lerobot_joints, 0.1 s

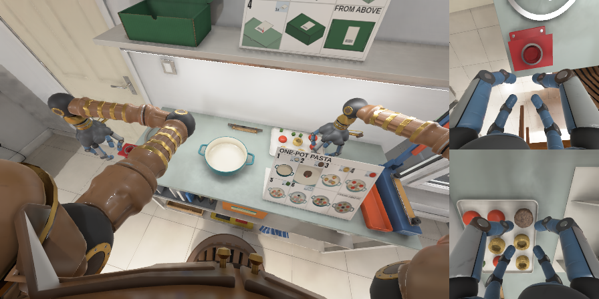R joints 60 86 -107 90 86 -73 -99, 702 -437 108, 0 1 -100, -64 77 1, 67, tips 0 -43 179, 43 0 179, 0 43 179, -43 0 179. L joints -6 68 86 108 -70 -101 21, 475 647 171, 0 0 -100, 50 -87 0, 54, tips 0 37 179, 36 0 179, 0 -36 179, -36 0 179. Torso joints 443. Base. Camera 110 10 818, 58 9 -81, 15 -99 0
{"right_j1.pos": 60.0, "right_j2.pos": 85.6, "right_j3.pos": -106.6, "right_j4.pos": 89.8, "right_j5.pos": 85.7, "right_j6.pos": -73.0, "right_j7.pos": -98.8, "right_grip.pos": 34, "right_thumb_x.pos": 0.0, "right_thumb_y.pos": -43.4, "right_thumb_z.pos": 179.2, "right_index_x.pos": 43.1, "right_index_y.pos": 0.0, "right_index_z.pos": 178.8, "right_middle_x.pos": 0.0, "right_middle_y.pos": 43.1, "right_middle_z.pos": 178.8, "right_ring_x.pos": -42.6, "right_ring_y.pos": 0.0, "right_ring_z.pos": 178.8, "left_j1.pos": -6.0, "left_j2.pos": 67.5, "left_j3.pos": 85.6, "left_j4.pos": 107.9, "left_j5.pos": -69.5, "left_j6.pos": -100.7, "left_j7.pos": 20.9, "left_grip.pos": 28, "left_thumb_x.pos": 0.0, "left_thumb_y.pos": 36.9, "left_thumb_z.pos": 178.7, "left_index_x.pos": 36.3, "left_index_y.pos": 0.0, "left_index_z.pos": 178.7, "left_middle_x.pos": 0.0, "left_middle_y.pos": -36.5, "left_middle_z.pos": 178.7, "left_ring_x.pos": -36.5, "left_ring_y.pos": 0.0, "left_ring_z.pos": 178.7, "t1.pos": 443.4, "forward.pos": 0.0, "left.pos": 0.0, "turn_left.pos": 0.0}

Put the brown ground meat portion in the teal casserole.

{"right_j1.pos": 60.5, "right_j2.pos": 84.9, "right_j3.pos": -107.7, "right_j4.pos": 87.7, "right_j5.pos": 85.2, "right_j6.pos": -72.0, "right_j7.pos": -102.2, "right_grip.pos": 34, "right_thumb_x.pos": 0.0, "right_thumb_y.pos": -44.0, "right_thumb_z.pos": 179.3, "right_index_x.pos": 42.9, "right_index_y.pos": 0.0, "right_index_z.pos": 178.9, "right_middle_x.pos": 0.0, "right_middle_y.pos": 43.0, "right_middle_z.pos": 178.9, "right_ring_x.pos": -43.0, "right_ring_y.pos": 0.0, "right_ring_z.pos": 178.9, "left_j1.pos": -6.0, "left_j2.pos": 67.5, "left_j3.pos": 85.6, "left_j4.pos": 107.9, "left_j5.pos": -69.5, "left_j6.pos": -100.7, "left_j7.pos": 20.9, "left_grip.pos": 28, "left_thumb_x.pos": 0.0, "left_thumb_y.pos": 36.9, "left_thumb_z.pos": 178.4, "left_index_x.pos": 36.6, "left_index_y.pos": 0.0, "left_index_z.pos": 178.4, "left_middle_x.pos": 0.0, "left_middle_y.pos": -36.8, "left_middle_z.pos": 178.4, "left_ring_x.pos": -36.8, "left_ring_y.pos": 0.0, "left_ring_z.pos": 178.3, "t1.pos": 443.3, "forward.pos": -0.1, "left.pos": 0.1, "turn_left.pos": 0.0}
